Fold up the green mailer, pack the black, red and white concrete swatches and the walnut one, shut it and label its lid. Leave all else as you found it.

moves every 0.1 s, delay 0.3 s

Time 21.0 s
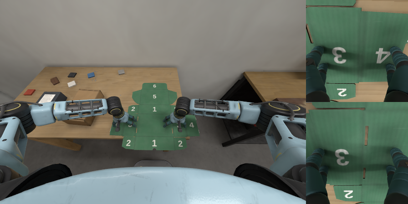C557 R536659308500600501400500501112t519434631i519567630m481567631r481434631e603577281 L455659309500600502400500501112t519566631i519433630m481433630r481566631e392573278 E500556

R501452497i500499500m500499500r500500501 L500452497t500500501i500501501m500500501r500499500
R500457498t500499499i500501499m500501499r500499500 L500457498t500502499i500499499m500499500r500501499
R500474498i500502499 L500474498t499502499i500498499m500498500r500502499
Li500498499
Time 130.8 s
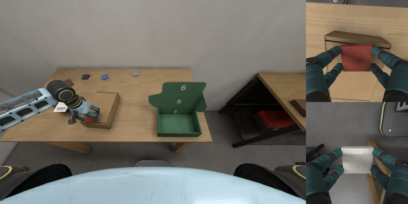C557 R629632241500600500400500500050t519468630i519534631m481533631r481467631e606512206 L413631311500600500400500496050t519532630i519466631m481466631r481532631e373561248 E500556

B480458500
L498500500 B482463501
B485468501
B488474500
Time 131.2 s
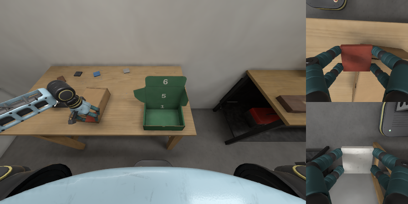C557 R629632241500600500400500500050t519468630i519534631m481533631r481467631e606512206 L413631311500600500400500496050t519532630i519466631m481466631r481532631e373561248 E500556

B490479500
B493485500
B496490500
hold
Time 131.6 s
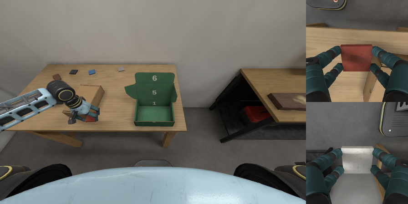C557 R629632241500600500400500500050t519468630i519534631m481533631r481467631e606512206 L413631312500600500400500496050t519532630i519466631m481466631r481532631e373561248 E500556

hold
hold
hold
hold
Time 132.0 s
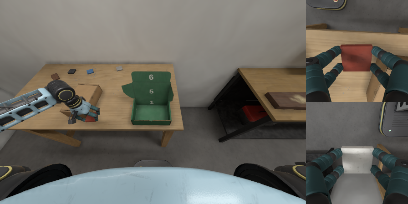C557 R629631241500600500400500500050t519468630i519534631m481533631r481467631e606512206 L413631312500600500400500496050t519532630i519466631m481466631r481532631e373561248 E500556

hold
R484500516 L525499505
R467499535 L549499511500501500500
R459500554 L569500516
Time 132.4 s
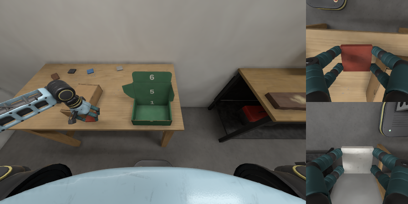C557 R629631241500600500400500500050t519468630i519534631m481533631r481467631e607512206 L413631312500600500400500496050t519532630i519466631m481466631r481532631e374561248 E500556

R461500564 L576500519500502500500
R464501567 L579500519
R462500565 L579499517
R457500561 L579498516501502500500
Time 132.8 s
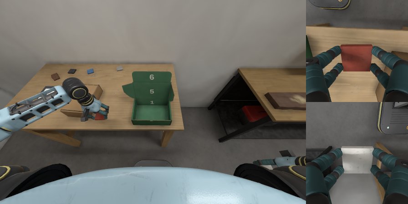C557 R619631256500600500400500500050t519468630i519534631m481533631r481467631e612512214 L432631316500600500400500497050t519532630i519466631m481466631r481533631e381573260 E500556

R452499557e527544530 L578498516
R446499552e525552533 L577499516501502499500
R441499548501501500500e523561535 L576500517
R436499541 L573505516501502499500
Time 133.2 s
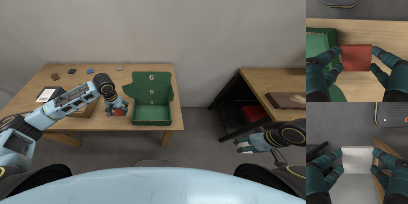C557 R605632276500600499400500500050t519468630i519534631m481533631r481467631e620523224 L457631322499600499400499499050t519532630i519466631m481466631r481532631e397585276 E500556

R433499537 L565509513
R435499537 L545509508
R437499541
R440498547
